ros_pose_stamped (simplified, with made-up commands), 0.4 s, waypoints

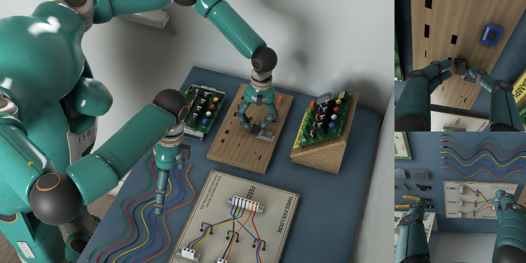R 401 -179 262, 0 0 -100, 0 100 0, 126, tips 0 -75 146, 12 74 147, -12 74 147. L 535 329 49, 1 1 -100, 99 12 1, 32, tips 0 25 145, 12 -24 147, -12 -24 146. Base. Camera 654 -1151 1357, -14 72 -68, 97 24 5
right_pose: {position: {x: 0.4006, y: -0.1795, z: 0.2618}, orientation: {x: 0.000, y: -1.000, z: -0.001, w: 0.000}}
right_gripper: {position: 0.1261}
right_thumb: {thumb_x: 0.0000, thumb_y: -0.0749, thumb_z: 0.1456}
right_index: {index_x: 0.0115, index_y: 0.0736, index_z: 0.1467}
right_middle: {middle_x: -0.0115, middle_y: 0.0736, middle_z: 0.1467}
left_pose: {position: {x: 0.5346, y: 0.3289, z: 0.0488}, orientation: {x: 0.662, y: 0.750, z: 0.004, w: 0.001}}
left_gripper: {position: 0.0320}
left_thumb: {thumb_x: 0.0000, thumb_y: 0.0252, thumb_z: 0.1455}
left_index: {index_x: 0.0115, index_y: -0.0241, index_z: 0.1467}
left_middle: {middle_x: -0.0115, middle_y: -0.0239, middle_z: 0.1464}
base: {forward: 0.0000, left: 0.0000, turn_left: 0.000}

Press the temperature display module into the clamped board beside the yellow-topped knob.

right_pose: {position: {x: 0.4007, y: -0.1794, z: 0.2617}, orientation: {x: 0.000, y: -1.000, z: -0.001, w: 0.000}}
left_pose: {position: {x: 0.5339, y: 0.3293, z: 0.0370}, orientation: {x: 0.662, y: 0.750, z: 0.004, w: 0.000}}
left_thumb: {thumb_x: 0.0000, thumb_y: 0.0249, thumb_z: 0.1459}
left_index: {index_x: 0.0115, index_y: -0.0236, index_z: 0.1470}
left_middle: {middle_x: -0.0115, middle_y: -0.0242, middle_z: 0.1471}
base: {forward: -0.0001, left: 0.0000, turn_left: 0.000}
